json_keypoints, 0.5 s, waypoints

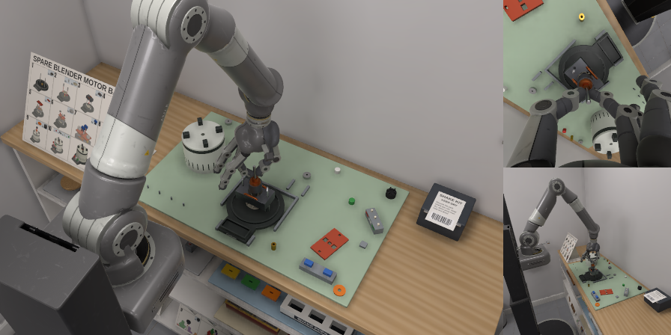R 512 -81 172, -5 5 -100, -64 76 7, 2, tips 0 -14 176, 30 94 176, 0 12 178, -30 96 176. Base. Camera -338 -505 1197, 61 31 -73, 43 -90 -2
{"arm": {"points": [517.9, -87.3, 292.0, 519.4, -89.5, 171.5, 505.3, -72.7, 173.0], "thumb": [0.0, -13.7, 175.5], "index": [30.3, 94.0, 175.9], "middle": [0.0, 11.6, 177.5], "ring": [-30.3, 95.9, 176.2]}, "base": [0.0, 0.0, 0.000]}

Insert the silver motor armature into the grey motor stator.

{"arm": {"points": [517.6, -87.1, 288.9, 518.9, -88.6, 168.5, 506.0, -73.3, 169.8], "thumb": [0.0, -0.5, 169.5], "middle": [0.0, -8.8, 167.5], "ring": [-30.3, 96.2, 176.1]}}
